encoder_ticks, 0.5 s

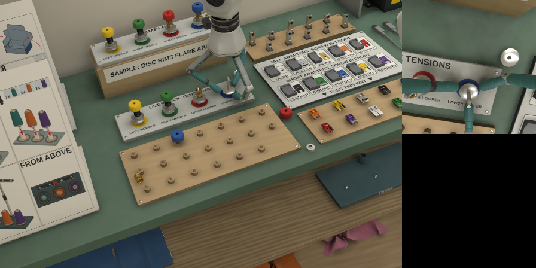R joints 42 116 -90 84 -58 49 -32, 170 -740 -15, 0 -1 -100, -98 20 0, 36, tips 0 -25 166, 21 12 167, -21 12 167. Torso joints 350. Base. Camera 368 112 732, -10 -71 -70, -97 22 -9
2521,3369,1029,3001,1389,2607,1678,36,0,-25,166,21,12,167,-21,12,167,350,0,0,2048

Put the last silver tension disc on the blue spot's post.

2539,3373,1019,2971,1409,2633,1612,39,0,-26,167,23,13,167,-22,13,167,350,0,0,2048
